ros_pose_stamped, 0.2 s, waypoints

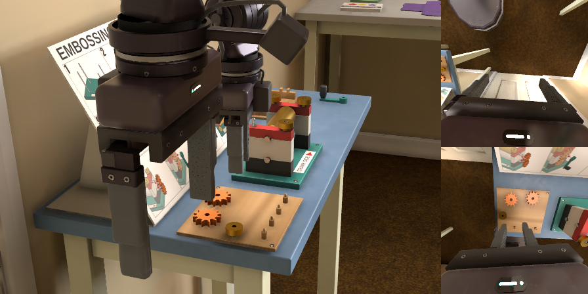R 522 16 109, 0 -1 -100, 15 -99 1, 33. L 433 421 242, 0 0 -100, 0 100 0, 110. Base. Camera 239 812 484, 34 -86 -39, -93 -35 -2
right_pose: {position: {x: 0.5223, y: 0.0161, z: 0.1091}, orientation: {x: 0.997, y: 0.076, z: -0.001, w: 0.003}}
right_gripper: {position: 0.0332}
left_pose: {position: {x: 0.4331, y: 0.4209, z: 0.2421}, orientation: {x: 0.000, y: -1.000, z: 0.001, w: 0.001}}
left_gripper: {position: 0.1100}
base: {forward: 0.0000, left: 0.0000, turn_left: 0.000}

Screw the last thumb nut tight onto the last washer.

right_pose: {position: {x: 0.5189, y: 0.0474, z: 0.0824}, orientation: {x: 0.985, y: 0.174, z: 0.000, w: 0.000}}
left_pose: {position: {x: 0.4330, y: 0.4207, z: 0.2422}, orientation: {x: 0.000, y: -1.000, z: 0.001, w: 0.000}}
